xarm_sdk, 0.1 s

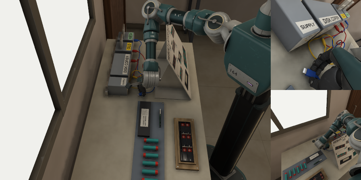R 253 -393 15, -9 2 -100, -29 -96 0, 10, tips 15 35 123, 24 62 124, 6 59 125, -10 40 61, -21 39 55. Base. Camera 826 385 1012, -39 -58 -71, -83 55 1
arm.set_servo_cartesian([253.2, -393.2, 14.6, 179.8, 5.2, -16.9])
arm.set_gripper_position(92)
arm.move_thumb(15.5, 35.1, 123.5)
arm.move_index(23.6, 61.8, 124.5)
arm.move_middle(6.3, 59.0, 124.5)
arm.move_ring(-9.6, 40.0, 61.0)
arm.move_little(-20.7, 39.2, 55.0)
base.move(0.0, 0.0, 0.0)

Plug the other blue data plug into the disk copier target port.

arm.set_servo_cartesian([252.7, -392.2, 14.1, 180.1, 5.6, -16.8])
arm.set_gripper_position(0)
arm.move_thumb(16.4, 51.6, 117.6)
arm.move_index(21.6, 52.2, 122.5)
arm.move_middle(5.7, 51.3, 120.9)
arm.move_ring(-9.7, 40.1, 59.3)
arm.move_little(-20.7, 39.7, 53.0)
base.move(-0.1, 0.0, 0.0)
